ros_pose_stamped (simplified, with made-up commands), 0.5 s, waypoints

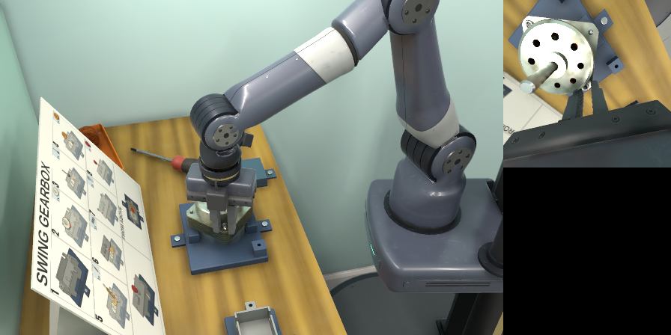R 478 184 84, -1 0 -100, -99 17 0, 16. Base. Camera 417 885 791, 1 -77 -63, -100 0 -1
pose: {position: {x: 0.4776, y: 0.1837, z: 0.0840}, orientation: {x: 0.645, y: -0.764, z: 0.000, w: 0.003}}
gripper: {position: 0.0161}
base: {forward: 0.0000, left: 0.0000, turn_left: 0.000}

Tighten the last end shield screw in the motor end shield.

pose: {position: {x: 0.4739, y: 0.1822, z: 0.0842}, orientation: {x: 0.902, y: -0.432, z: 0.001, w: 0.004}}
gripper: {position: 0.0066}
base: {forward: -0.0001, left: 0.0001, turn_left: 0.000}
